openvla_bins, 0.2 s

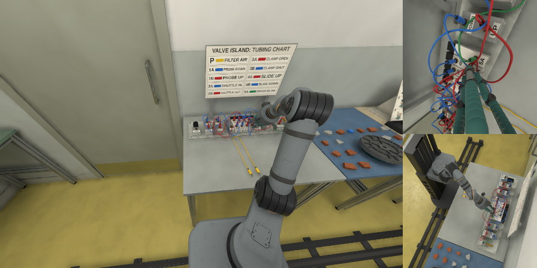R 344 -70 879, -7 19 98, 90 44 -2, 27. Base. Head -5 44. Camera 636, 0 -72 -69

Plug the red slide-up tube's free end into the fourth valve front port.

128 127 124 128 128 128 53 128 128 128 128 128
